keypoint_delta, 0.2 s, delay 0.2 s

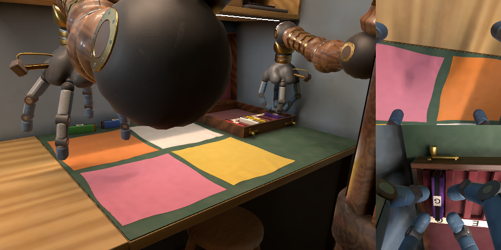R 363 253 1164, 5 99 16, -99 3 14, 43, tips 0 -31 179, 32 0 179, 0 32 179, -32 0 179. L -235 199 631, -8 99 11, -99 -8 -7, 189, tips 0 105 180, 103 0 180, 0 -103 180, -103 0 180. Base. Camera 324, 1 28 96, 100 -3 0

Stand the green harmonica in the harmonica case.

R519496464498501502490497506t500499500i501500500m500501500r499500500 L500508512508497508486502500t500493499i495500499m500505499r505500499 B500500500
